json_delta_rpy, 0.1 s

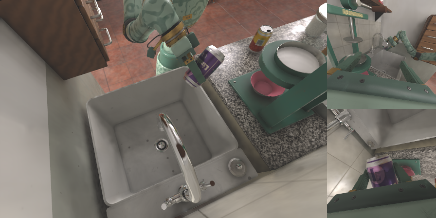R 654 -228 567, 60 35 -72, -80 32 -51, 65. L 487 197 710, 46 -88 -11, -88 -45 -11, 110. Camera 905 -428 934, -44 14 -89, 38 93 -5

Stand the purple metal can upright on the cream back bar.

{"right": {"position": {"x": -2.8, "y": 1.8, "z": -5.1}, "rotation": {"roll": 3.0, "pitch": 1.9, "yaw": -1.8}, "grip": 0.58}}
